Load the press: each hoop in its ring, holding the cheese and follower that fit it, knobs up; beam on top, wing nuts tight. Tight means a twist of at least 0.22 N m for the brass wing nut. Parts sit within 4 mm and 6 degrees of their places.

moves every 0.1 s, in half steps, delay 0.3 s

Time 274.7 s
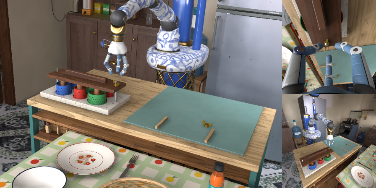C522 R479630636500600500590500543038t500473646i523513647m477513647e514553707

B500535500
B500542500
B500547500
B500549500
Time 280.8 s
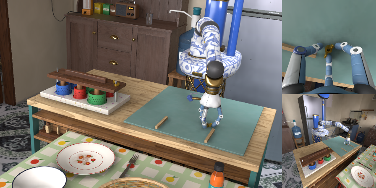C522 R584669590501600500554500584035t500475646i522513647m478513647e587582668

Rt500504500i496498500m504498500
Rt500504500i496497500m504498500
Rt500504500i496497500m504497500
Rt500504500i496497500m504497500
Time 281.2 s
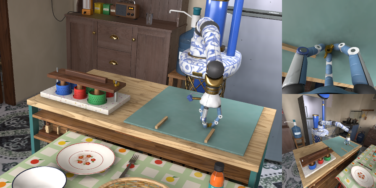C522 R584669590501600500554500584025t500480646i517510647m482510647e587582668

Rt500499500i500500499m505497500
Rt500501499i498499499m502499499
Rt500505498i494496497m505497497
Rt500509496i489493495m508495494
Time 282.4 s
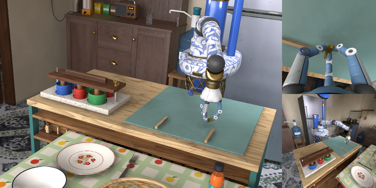C522 R584661590501600500554500584016t500483646i513508646m487507646e587577668

R501416502
R501432502
R501448502
R500466500
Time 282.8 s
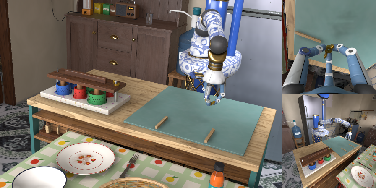C522 R584641590501600500554500584016t500483646i513508646m487507646e587568671

R500486500
hold
R500500500
Rt500509496i491491495
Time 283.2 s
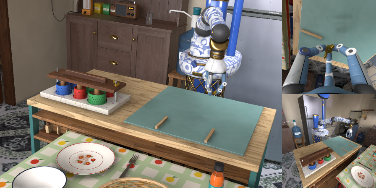C522 R584631590501600500554500584016t500483646i513508646m487507646e588565672

B500498500
B500493500
B500486500
Ri490492494m508494496 B500478500
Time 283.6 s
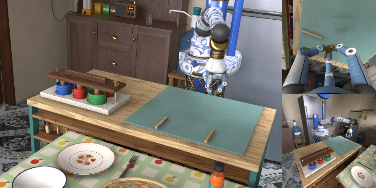C522 R584631590501600500554500584016t500483646i514508646m487507646e588566671

B500471500
B500465500
B500459500
B500454500
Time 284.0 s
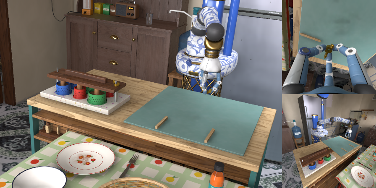C522 R577631593501600500554500584016t500483646i514508647m487508646e582566674

B500449500
B500444500
B500441501
B500439501
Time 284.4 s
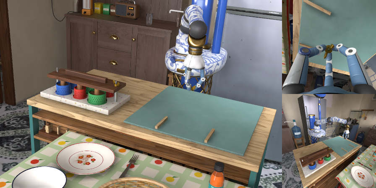C522 R560631601501600500554500584016t500483646i514508646m487507646e566566682

B500437500
B500436500
B500436500
B500437500
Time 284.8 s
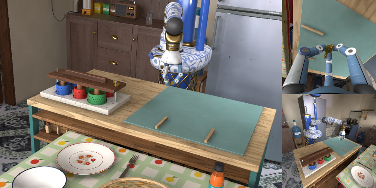C522 R537631613501600500554500584016t500483646i514508646m487507646e543566693

B500439500
B501443500
Ri490491494m507494496 B501446500
B500450501
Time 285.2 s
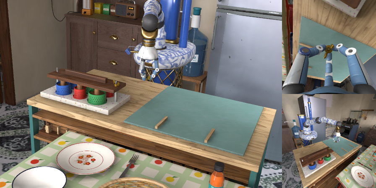C522 R511631625501600500554500584016t500483646i514508646m487507646e518566705

B500455501
B500461500
B500467500
B500474500
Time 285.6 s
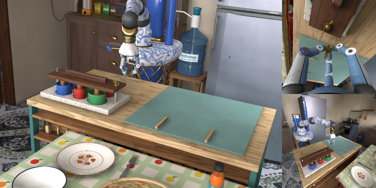C522 R490631635501600500554500584016t500483646i514507646m487507646e496566715

B500481500
B500488500
hold
hold
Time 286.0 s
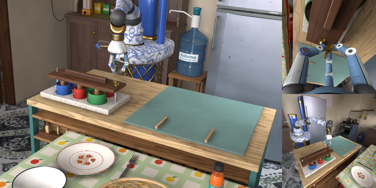C522 R478631641501600500554500584016t500483646i514507646m487507646e482566721

hold
hold
hold
R489500505500508500500
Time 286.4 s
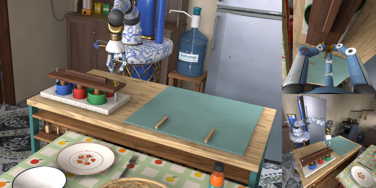C522 R476631641501600500554500584016t500483646i514507646m487507646e479565723

R475500509500516500500
R460498515500524500500t500510496i491491494m506494497
R450500519500530500500
R439500524500536500500
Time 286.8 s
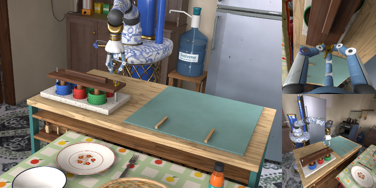C522 R475631642501600500557500582016t500483646i514507646m487507646e479565723

R433500526500540500500
R430498525500540500500
R430498525501540502500
R431500527501542502500
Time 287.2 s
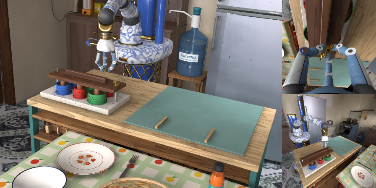C522 R463631646501600500576499565016t500482647i513507646m487507646e474559726

R433500526500542500500
R430500525500542500500
R430500525500542500500
R431500527501542502500
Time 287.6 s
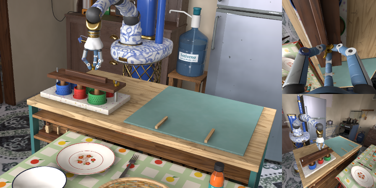C522 R447631652501600500592500538016t500482647i513507646m487507647e467555729

R431500527501540502500
R432500524500542500500
R432500524500542500500
R431500527500540500500
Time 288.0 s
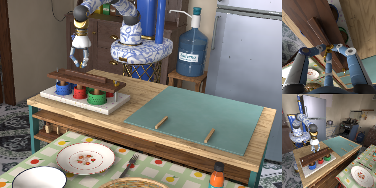C522 R432631657500600500600500507016t500482647i513507646m487507647e461554732

R431500527501540502500
R433500523499540503500
R440500521498538501500
R448500520500532500500
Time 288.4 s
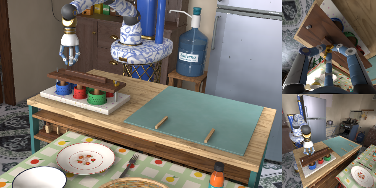C522 R416631663501600500597499475016t500482647i513507646m487507646e454556734

R458500516500526500500t500511495i492490495m506495497
R469498511500518500500
R477498508500512500500
R486500504500508500500
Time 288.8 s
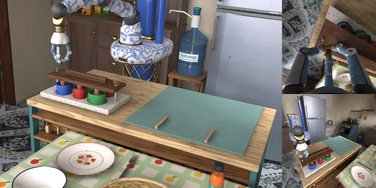C522 R404631667500600499587500450016t500482647i513507646m487507647e448559735

hold
hold
hold
hold
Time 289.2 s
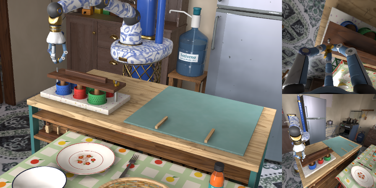C522 R399632669500600499582499443016t500482647i514507647m487507647e445562736

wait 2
R502508503501500502500
R502520506502500503500
R501524504502500503500
R502522503502502503500
R501520502
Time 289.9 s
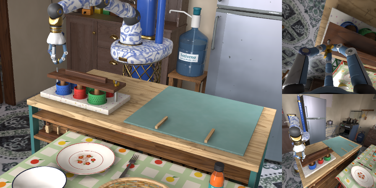C522 R400633669499600500582500443016t500482647i514507647m487507647e446561736

R501516502
R500510500
hold
hold
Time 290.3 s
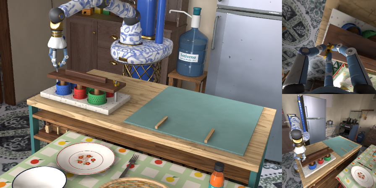C522 R400638670498600501582503442016t500482647i514507647m487507647e447561735

R500500500
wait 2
R500506500
R500514500
R500516500
R501514502
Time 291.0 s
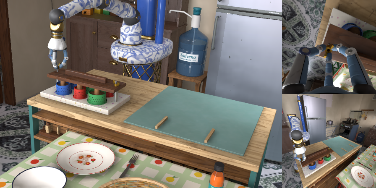C522 R400639670498600501582503442016t500482647i514507647m487507647e447562735

R501508502
hold
Ri493492495m505494496
hold
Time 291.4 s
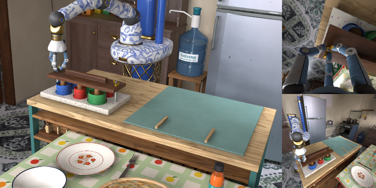C522 R400642670498600501582503442016t500482647i514507647m487507647e447563735

Rt500509496i494494496m504495497
R499496503t500503499i498498499m501499500
R500494507t500499500i501500500m500500501
R500492507499500498500t500498500i502500500m499500500
R500490507t500498500i503500500m499500499
R498492508t500497500i503500500m500500499
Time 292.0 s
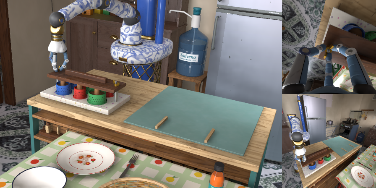C522 R400643670498600501582503442017t500482647i513508647m486508647e447563735

R499492510t500494500i507502500m496502498
R501492512499502498500t500490500i513505500m491505498
R501492512t500486500i519508499m486508497
R499492510499500498500i516508499m485509498e507488503
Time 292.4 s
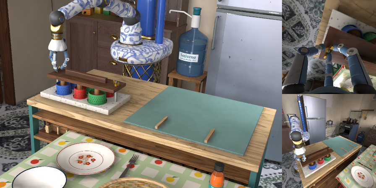C522 R400641671498600501582502443024t500479647i515510647m482510648e447560736

R498492508i507505500m488507499
R489496509m497502501
R481498511i498500500m502499501
R478500514i498499500
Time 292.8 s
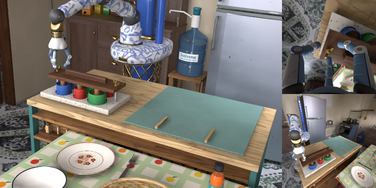C522 R400639674499600500581500442056t500466647i532518646m468518645e447557737

R481502522m504496501
R486502526m504495500
R493500526500502500500
R501500526m504494500
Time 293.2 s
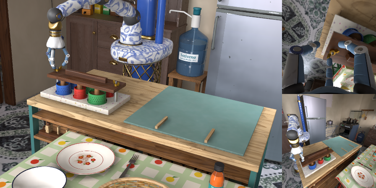C522 R396639676500600500582500442059t500464647i532518646m467521646e446557738

R508500526
R516498523m505495499
R521498520
R526500514m506498499
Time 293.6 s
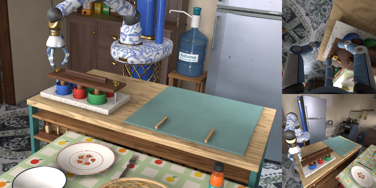C522 R395639682500600499581500442057t500464647i531518646m467518647e446553741

R528500505m505500499
R527500497
R526500492502502499500m502504500
R524500486m501505500
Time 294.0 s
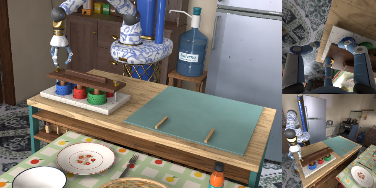C522 R400639686499600499581500441053t500464647i531518646m470513646e448547744

R520500479m500506500
R512500475m498506500
R507500474m497506501
R499500474m495505501
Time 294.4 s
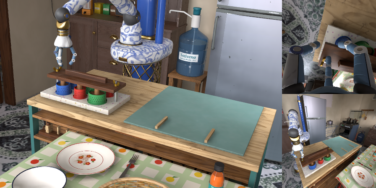C522 R405639683500600500580500440052t500464647i531518646m473514646e451545743

R492502474
R484502477m494504502
R481502482m493503502
R477500487498502501500
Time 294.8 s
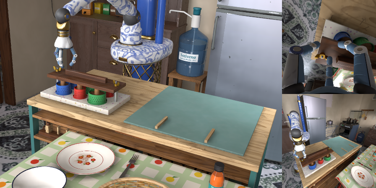C522 R406639678500600500580500441053t500464647i531518646m473518645e452549740

R474500493m493501501
R473500503m494500501
R474500508
R484500506m495498500
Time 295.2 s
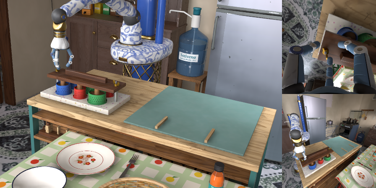C522 R402639674500600500580500440056t500464647i531518646m470521647e449554738

Rm497496500
R498500501m498495500
Rm499495500
Rm500495500
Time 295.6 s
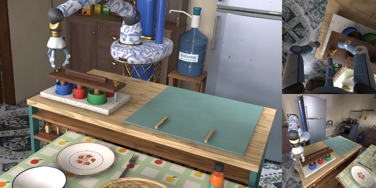C522 R398639675500600499580500440059t500464647i531518646m466522647e446557738

Rm501495499
Rm501495499
Rm502495499
hold
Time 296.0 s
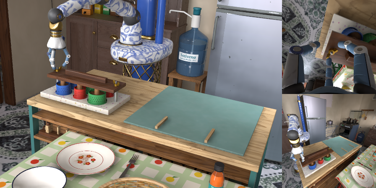C522 R398639675500600499580500440058t500464647i531518646m466520647e446557738

Rm502496499
Rm503496499
R498500501
R493500507m503497499
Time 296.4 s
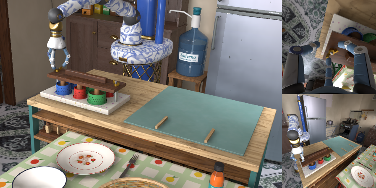C522 R398639675500600499580500440057t500464647i531518646m466518647e446557738

R487500516m503497500
R487500523500502500500m503497500
R493498526m503497500
R499498527
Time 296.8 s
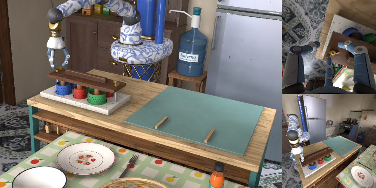C522 R397640676500600500580500440056t500464647i531518646m468518646e446557738

R506500527m504497499
R514500524m505497499
R519500518
R523500513
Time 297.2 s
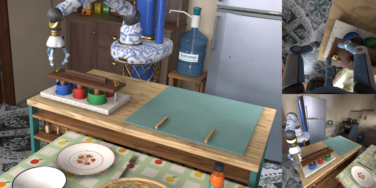C522 R396639681499600499580500439056t500464647i531518646m467517647e446553741

R526498509502502499500m505500499
R527498501
R529500493m503503499
R524502486m501504500
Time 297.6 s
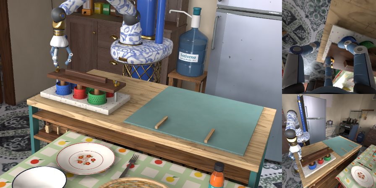C522 R400640685499600499579500439054t500464647i531518646m469514646e448547744

R519500482m499505501
R513500477m497506501
R508502473m495505502
R500502471m493505502
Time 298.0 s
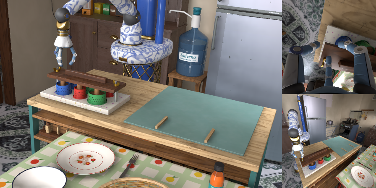C522 R405640684500600500579500438051t500464647i531518646m474514645e451545743

R492502474m492504502
R484502477500502500500m491503502
R479502480m491502502
R477502487
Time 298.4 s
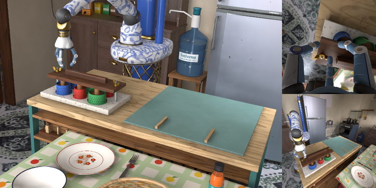C522 R407639678500600500579500439053t500464647i531518646m474518646e452548740

R474502493m493501501
R471500500m494500501
R473500506m495498500
R477500513
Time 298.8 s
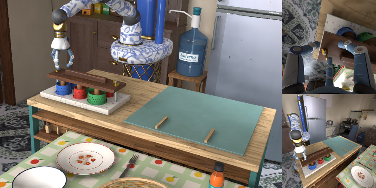C522 R403640674500600500579500438057t500464647i531518646m469521647e449554738

R479500519500502500500m498496500
R485500524m500495500
R492500527
R499498527m503494499
